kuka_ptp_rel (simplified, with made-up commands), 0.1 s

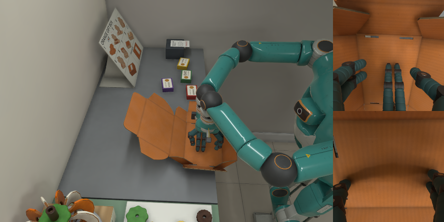R joints 97 33 -79 75 89 -82 -27, 533 -33 16, 1 0 -100, 1 100 0, 126, tips 0 -75 146, 12 74 146, -12 74 147. L joints 91 41 -63 84 -93 92 57, 524 71 82, -1 -8 -100, 100 -7 0, 75, tips 0 46 146, 12 -46 146, -12 -46 147. Torso joints 460. Base. Camera 640 808 920, 4 -74 -67, -100 -5 0

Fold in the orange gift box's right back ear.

R: GRIP(117.0)
R: SET_thumb({thumb_x 0.0, thumb_y 0.0, thumb_z 1.0})
L: PTP_REL {A1 -1.36, A2 -0.52, A3 -0.80, A4 -0.28, A5 -1.20, A6 -1.50, A7 -0.23}
L: GRIP(74.5)
